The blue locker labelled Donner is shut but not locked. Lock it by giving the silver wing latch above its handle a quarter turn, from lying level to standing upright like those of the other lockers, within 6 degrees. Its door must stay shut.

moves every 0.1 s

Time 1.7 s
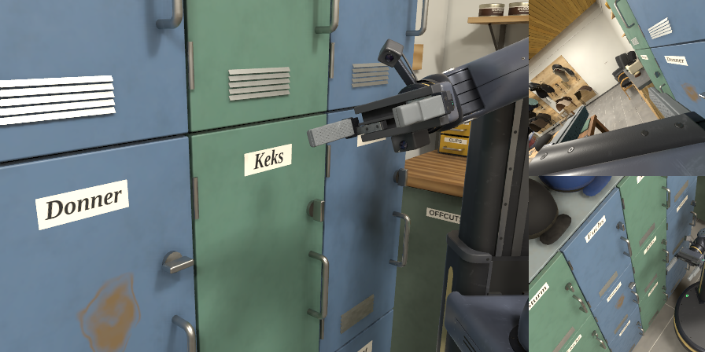C515 R525520384427507432436531571110e631471390

hold
R497503500503501500500
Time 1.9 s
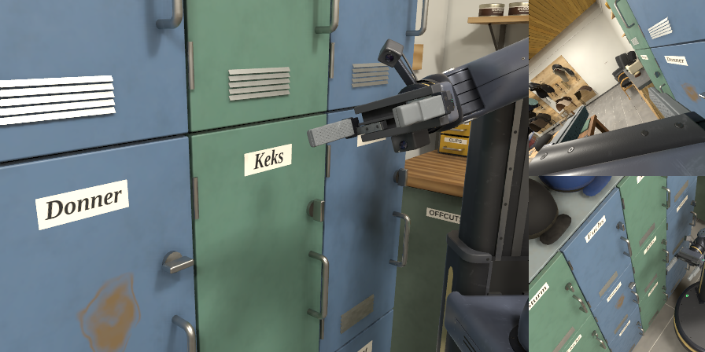C515 R525520385427507432437531571110e631471390

R492508499508503499500
R486515499513506499500
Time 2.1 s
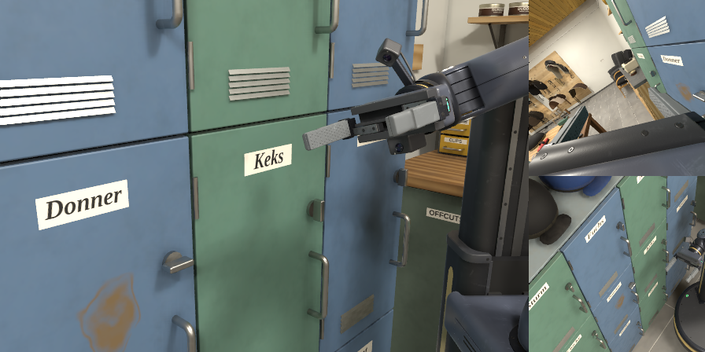C515 R523522384425513435439526575110e631471391

R481520500519508498500
R478524501523510498500
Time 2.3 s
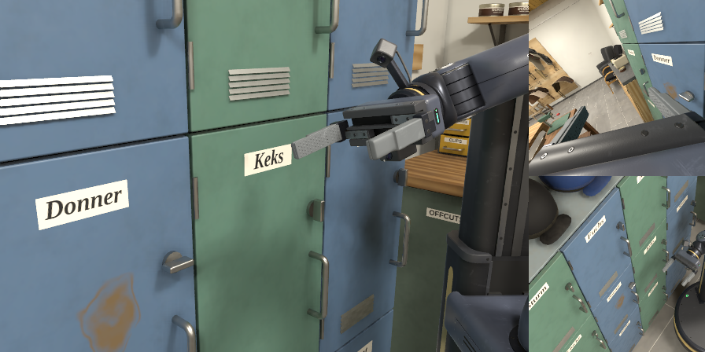C515 R518527385422523442444515582110e633471392

R477526501525511498489
R477527503526511498500
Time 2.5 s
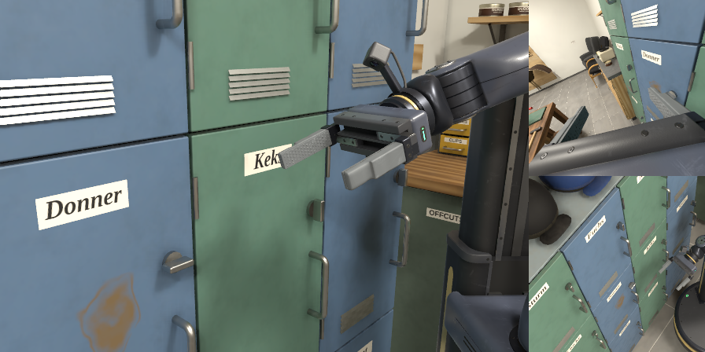C515 R514533385418534454451500587106e634471396

R477527504526510499479
R477526505527510499500
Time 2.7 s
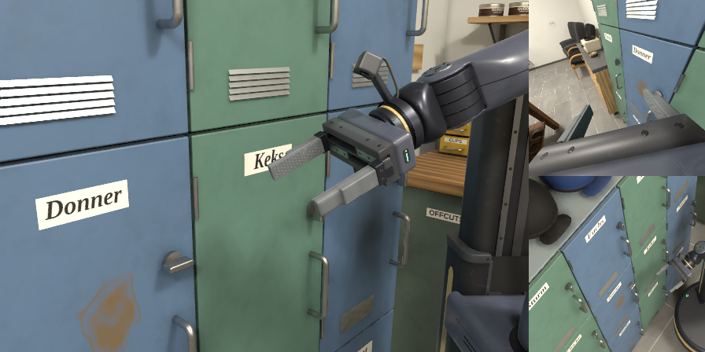C515 R508539386415542468458483589089e631470399

R479525505527511499486
R480524505526511499500
